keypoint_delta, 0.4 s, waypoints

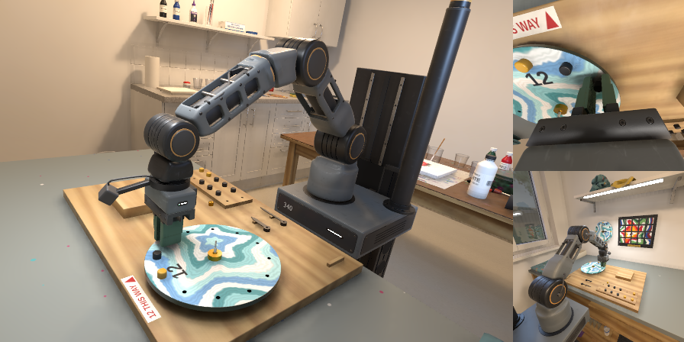R -125 334 529, 0 100 0, -65 0 76, 14. Base. Camera 393, 4 33 94, 99 -12 0

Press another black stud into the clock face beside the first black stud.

R502511501491499509509499488
